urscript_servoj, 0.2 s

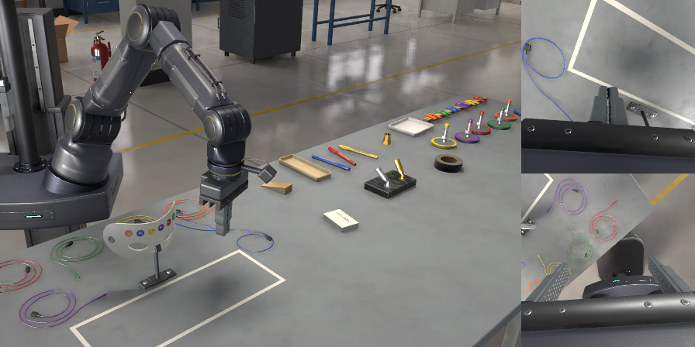R joints -51 42 -12 50 -7 101 40, 438 79 326, 0 0 -100, 0 -100 0, 110. L joints 30 27 -7 75 -13 69 -153, 438 519 103, -2 -4 -100, 86 -52 0, 3. Torso joints 443. Camera 1407 506 687, -90 8 -43, 8 100 3
servoj([-0.8880, 0.7387, -0.2067, 0.8793, -0.1252, 1.7660, 0.7068]) # right
rq_move(0) # right
servoj([0.5200, 0.4792, -0.1237, 1.3008, -0.2192, 1.2035, -2.6753]) # left
rq_move(249) # left
set_torso([0.443])

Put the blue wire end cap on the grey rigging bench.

servoj([-0.8879, 0.7388, -0.2067, 0.8790, -0.1251, 1.7672, 0.7068]) # right
servoj([0.5775, 0.5968, -0.1244, 1.1195, -0.1754, 1.2664, -2.6871]) # left
rq_move(255) # left
